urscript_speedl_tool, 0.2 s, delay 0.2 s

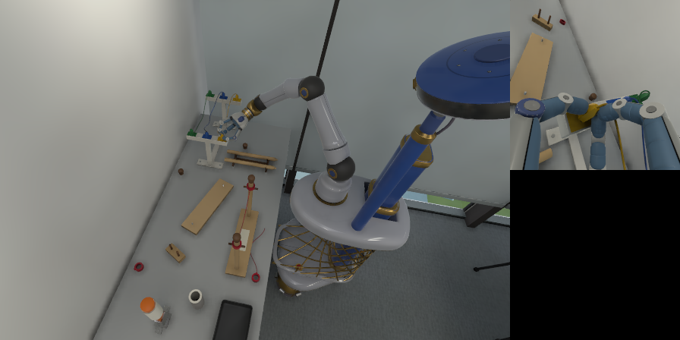R -112 946 945, -74 40 -53, -62 -13 77, 10, tips 0 -18 135, 6 9 132, -6 9 132. Base. Camera 1175, 4 78 62, 100 -5 0

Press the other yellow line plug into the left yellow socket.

speedl(in_tool([0.000, 0.000, 0.000, 0.00, 0.00, 0.00]), a=5)
rq_move(136)
set_thumb([0.000, 0.005, 0.000])
set_index([0.005, -0.002, 0.000])
set_middle([-0.013, 0.004, 0.001])
set_base([0.000, 0.000, 0.00])
